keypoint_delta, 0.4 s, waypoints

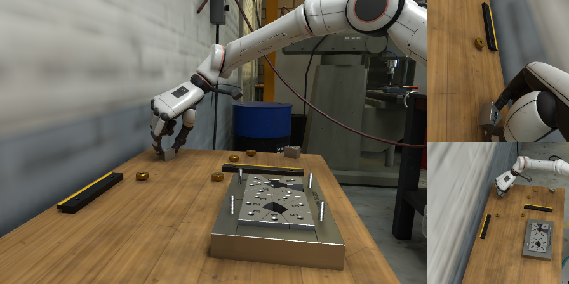R -131 209 924, -25 94 25, -76 -3 -65, 15, tips 22 40 176, 22 92 177, 9 61 96, -14 58 85, -30 57 77. Base. Camera 243, 0 20 98, 100 -1 0

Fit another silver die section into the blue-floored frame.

R500498500489500491511501511t501516496i502484496m500501494r499501495l500501496
